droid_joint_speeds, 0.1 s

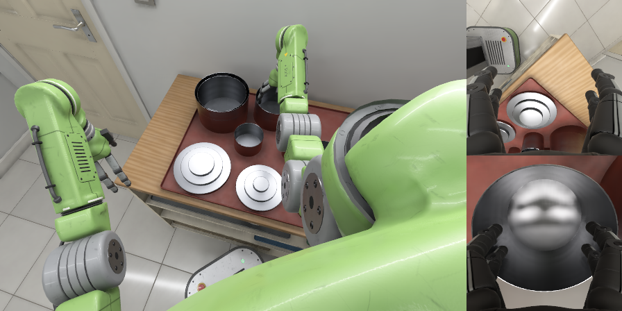R joints 33 29 32 46 130 135 52, 542 -495 94, 0 1 -100, 71 70 0, 117, tips 19 -66 146, 18 66 147, -18 66 147, -18 -66 147. L joints -10 -6 81 43 105 165 -65, 516 120 181, 0 0 -100, 100 0 0, 126, tips 18 74 147, 18 -74 147, -18 -74 147, -18 74 147. Torso joints 761. Base. Head -30 60. Camera 92 -35 740, 43 -25 -87, -50 -87 0

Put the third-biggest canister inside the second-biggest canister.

[-0.01, 0.02, -0.14, 0.01, 0.12, -0.18, 0.12, 0.08, 0.000, 0.000, 0.000, 0.000, 0.000, 0.000, 0.000, 0.000, 0.000, 0.000, 0.000, 0.000, 0.00, 0.00, 0.00, 0.00, 0.00, 0.00, 0.00, 0.00, 0.000, 0.000, 0.000, 0.000, 0.000, 0.000, 0.000, 0.000, 0.000, 0.000, 0.000, 0.000, 0.000, 0.000, 0.000, 0.00, 0.00, 0.00]
